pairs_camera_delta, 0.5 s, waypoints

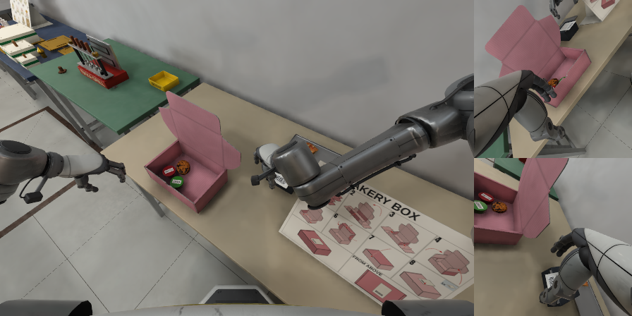R 89 46 653, 6 58 81, -27 -78 57, 84, tips 10 1 134, 25 101 135, 7 101 136, -11 44 71. L -408 80 646, -5 55 83, -82 46 -35, 62, tips 12 -12 134, 26 -90 135, 7 -90 136, -11 -43 71. Base. Head 0 52. Camera 731, 0 -61 -79

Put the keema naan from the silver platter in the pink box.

R: position x=+116 y=-126 z=+103 rotation rx=-0.1 ry=-2.4 rz=-3.0 grip=+1 thumb thumb_x=+0 thumb_y=-1 thumb_z=+0 index index_x=+0 index_y=+0 index_z=+0 middle middle_x=+0 middle_y=+0 middle_z=+0 ring ring_x=+0 ring_y=+0 ring_z=+0 | L: position x=-1 y=+0 z=+0 grip=+1 thumb thumb_x=+0 thumb_y=-1 thumb_z=+0 index index_x=+0 index_y=+0 index_z=+0 middle middle_x=+0 middle_y=-1 middle_z=+0 ring ring_x=+0 ring_y=+0 ring_z=+0
